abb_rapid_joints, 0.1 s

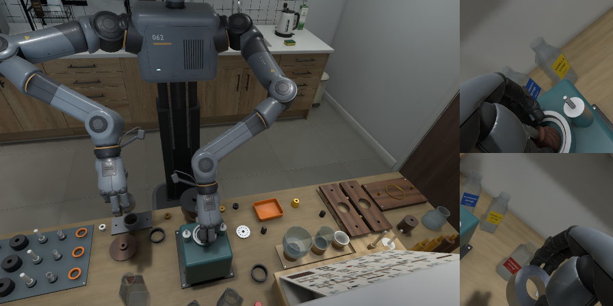R joints 48 80 -73 128 31 -56 80, 537 -211 294, 0 0 -100, 100 2 0, 51, tips 17 13 123, 27 80 124, 6 80 125, -13 42 56. L joints 61 33 -89 88 26 -61 93, 612 9 183, 0 0 -100, -100 -2 0, 35, tips 17 -21 123, 26 -72 124, 6 -73 124, -13 -40 66. Torso joints 812. Base. Camera 1033 -77 915, -70 23 -68, 24 97 8
T_ROB_R: MoveAbsJ [48.4,80.1,-73.4,127.9,31.3,-56.1,79.6], vmax, fine, tool0;
T_ROB_R: g_MoveTo 50.8;
T_ROB_R: Set_thumb [16.6,12.7,123.4];
T_ROB_R: Set_index [26.6,79.8,124.3];
T_ROB_R: Set_middle [5.6,80.2,124.5];
T_ROB_R: Set_ring [-13.5,41.9,56.4];
T_ROB_L: MoveAbsJ [61.2,33.4,-89.1,88.5,26.1,-61.3,92.9], vmax, fine, tool0;
T_ROB_L: g_MoveTo 35.0;
T_ROB_L: Set_thumb [17.0,-21.0,123.3];
T_ROB_L: Set_index [25.8,-72.2,124.2];
T_ROB_L: Set_middle [5.6,-72.7,124.5];
T_ROB_L: Set_ring [-13.1,-40.0,66.3];
Set_torso [812.2];
Set_base [0.0,0.0,0.0];

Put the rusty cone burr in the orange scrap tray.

T_ROB_R: MoveAbsJ [48.5,80.2,-73.4,128.1,31.4,-56.3,79.6], vmax, fine, tool0;
T_ROB_R: g_MoveTo 36.3;
T_ROB_R: Set_thumb [18.0,32.9,120.3];
T_ROB_R: Set_index [25.6,69.7,123.1];
T_ROB_R: Set_middle [5.6,69.8,122.3];
T_ROB_R: Set_ring [-13.3,42.0,56.3];
T_ROB_L: MoveAbsJ [61.2,33.5,-89.1,88.7,26.1,-61.3,93.0], vmax, fine, tool0;
T_ROB_L: g_MoveTo 29.6;
T_ROB_L: Set_thumb [17.0,-25.0,123.3];
T_ROB_L: Set_index [25.8,-68.2,124.2];
T_ROB_L: Set_middle [5.6,-67.7,124.5];
T_ROB_L: Set_ring [-13.3,-40.1,65.6];
